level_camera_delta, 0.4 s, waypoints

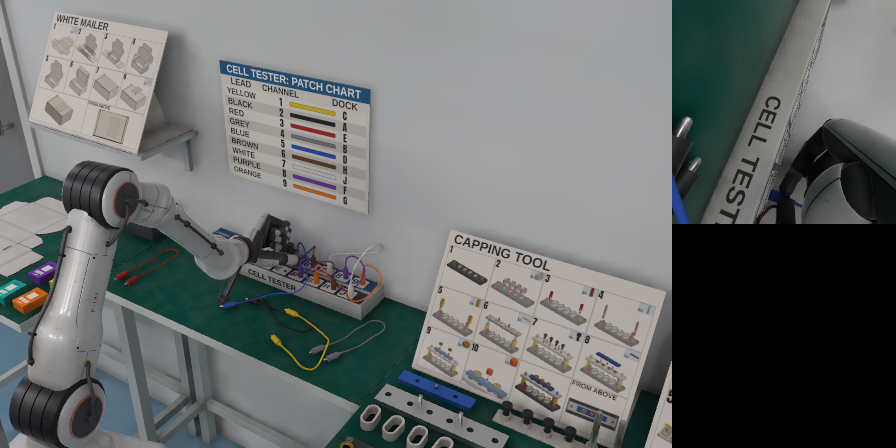R -99 923 1489, 86 40 32, -34 -1 94, 0, tips 21 54 154, 26 79 157, 9 64 89, -14 61 80, -31 59 72. Base. Camera 983, 0 49 87, 100 1 0

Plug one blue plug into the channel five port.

R500502500499500501501t500497500i500503500m500500500r500500500l501500500 B499499500
